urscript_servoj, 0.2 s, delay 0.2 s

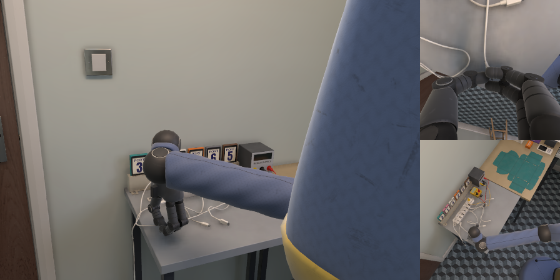R joints 21 7 -24 80 67 -107 134, 770 -204 24, 0 1 -100, -100 -1 0, 0, tips 0 -12 162, 15 1 154, -15 1 157. Torso joints 936. Base. Camera 48 349 602, 67 -67 -31, -70 -72 4
servoj([0.3737, 0.1301, -0.4245, 1.3893, 1.1727, -1.8596, 2.3393])
rq_move(255)
set_thumb([0.000, -0.012, 0.162])
set_index([0.015, 0.001, 0.154])
set_middle([-0.015, 0.001, 0.157])
set_torso([0.936])
set_base([0.000, 0.000, 0.0000])

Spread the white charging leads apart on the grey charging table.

servoj([0.3317, 0.1472, -0.4063, 1.4389, 1.1310, -1.8583, 2.2495])
set_thumb([0.000, 0.001, 0.152])
set_index([0.015, -0.001, 0.157])
set_middle([-0.015, -0.002, 0.156])
set_base([0.000, 0.000, 0.0001])
